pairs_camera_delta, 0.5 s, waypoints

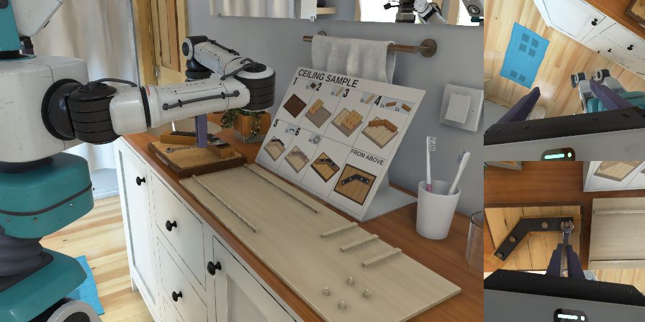R -113 -53 1165, 1 93 36, 34 33 -88, 13. L -646 -216 1184, 2 93 36, 90 14 -40, 128. Base. Camera 439, -1 -93 -36

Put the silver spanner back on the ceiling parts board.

R: position x=-10 y=-1 z=-8 rotation rx=-0.3 ry=+0.0 rz=+0.0 grip=-13 | L: position x=+0 y=+0 z=+0 | base forward=+0 left=+0 turn_left=+0.0
